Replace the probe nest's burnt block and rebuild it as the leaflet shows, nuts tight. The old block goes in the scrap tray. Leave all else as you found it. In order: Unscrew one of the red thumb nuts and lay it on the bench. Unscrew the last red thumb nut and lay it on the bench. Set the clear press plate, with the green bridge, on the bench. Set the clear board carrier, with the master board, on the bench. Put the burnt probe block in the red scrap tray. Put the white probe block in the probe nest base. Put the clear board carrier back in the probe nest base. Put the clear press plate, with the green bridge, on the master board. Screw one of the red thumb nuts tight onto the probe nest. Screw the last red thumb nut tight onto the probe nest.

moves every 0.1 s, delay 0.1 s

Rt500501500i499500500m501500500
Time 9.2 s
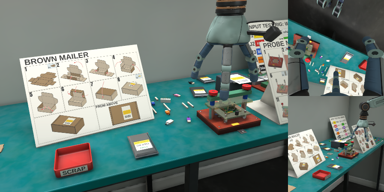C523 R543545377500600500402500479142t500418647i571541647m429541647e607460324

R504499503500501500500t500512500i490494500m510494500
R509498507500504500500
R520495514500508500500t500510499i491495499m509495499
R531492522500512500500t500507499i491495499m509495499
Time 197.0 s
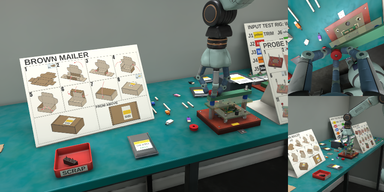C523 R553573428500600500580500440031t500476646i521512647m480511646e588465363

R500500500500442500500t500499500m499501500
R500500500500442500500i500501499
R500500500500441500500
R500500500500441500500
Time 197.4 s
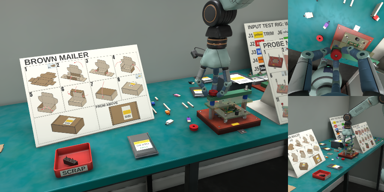C523 R553573428500600500598500521034t500475646i522512647m479512647e588465363

R500500500500442500500
R500500500500442500500
R500500500500442500500
R500500500500442500500
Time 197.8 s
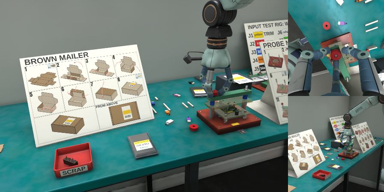C523 R553573428500600500546500589034t500475646i522513646m478513647e588465362

R500500500500442500500
R500500500500441500500
R500500500500442500500
R500500500500442500500
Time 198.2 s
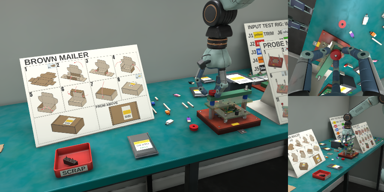C523 R553573427500600500462500592034t500475646i522513646m478513647e588464362

R500500500500442499500
R500500500500442499500
R500500500500442500500
R500500500500442500500
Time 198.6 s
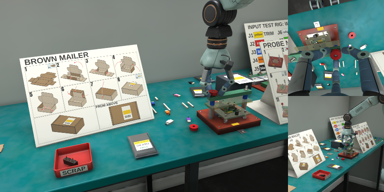C523 R553573427500600500404500529034t500475646i522513646m478513647e588465362

R500500500500442500500
R500500500500442500500
R500500500500446500500
R500500500500466500500
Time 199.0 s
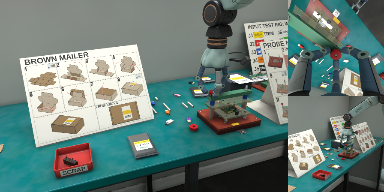C523 R553573428500600500416500446034t500475646i522513646m478513647e588465362

hold
hold
R500500500500500500500
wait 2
R500500500500501500500t500504500i496498500m504497500
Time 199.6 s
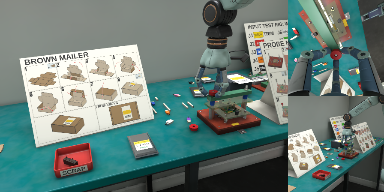C523 R553573428500600500436500423034t500475646i522513646m478513647e588465363

R500500500500502500500
R500500500500503500500t500504500i496498500m504497500
R500500500500504500500t500504500i496497500m505498500
R500500500500504500500t500499500i496497500m501500500
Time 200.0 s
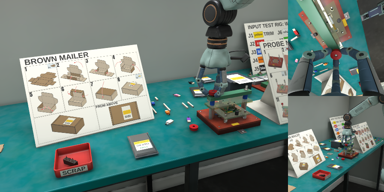C523 R553573428500600500434500425027t500478646i519511646m481510647e588465363

R501500500500508500500t500506498i492495497m508495496
R501500500500525500500t500519491i477487486m523486485
R500500500500542500500t500524487i472484480m529482479
R500500500500549500500t500525485i469483476m532481476
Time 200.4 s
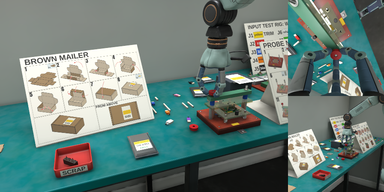C523 R553573428500600500421500439023t500480646i517510647m483510646e588465362

R500500500500550500500t500528483i466481473m534480473
R500500499500550500500t500530481i464479469m536479469
R500499499500551500500
R500499500500551500500m537480469
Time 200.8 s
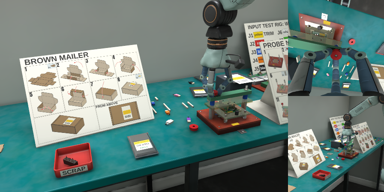C523 R553573428500600500400500509021t500481646i516510646m484508646e588465363

R500499500500551500500
R499499500500551500500
R499499500500551500500
R499499500500551500500
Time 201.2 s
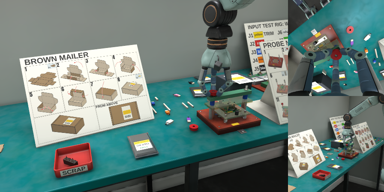C523 R553573428500600500434500575021t500481646i516510646m484508646e588465363

R499499500500552500500
R499499500500552501500
R499499500500549501500
R499499500500541500500
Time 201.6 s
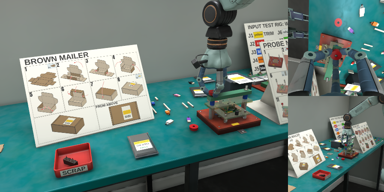C523 R553573427500600500505500600021t500481645i516510646m484509646e588465363

R499499500500533500500
R499499501500529500500
R499499501500528500500t500529481i463480468
R499499501501528500500
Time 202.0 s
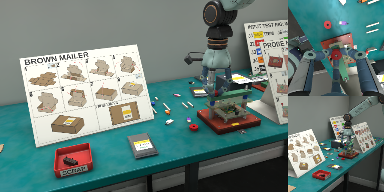C523 R553573427500600500556500583021t500481646i518508646m485510646e588465363

R499499501501527500500
R499499501500521500500i461482468m534478470
R499499502500514500500
R499499502500510500500i459484468m532476471
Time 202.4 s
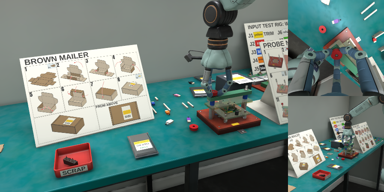C523 R553573427500600500582500557021t500482645i519507646m487511645e588465362

R499499502500509500500
R499499502500509500500
R499499502501510500500
R500500500500499500500i459484468m531475471
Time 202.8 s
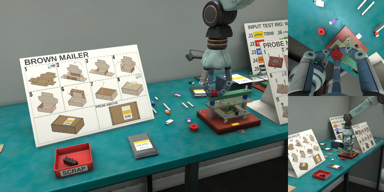C523 R553573427501600499589500546021t500482645i519508646m487511645e588465363

hold
hold
hold
hold
Rt501522488i467487478m526482480
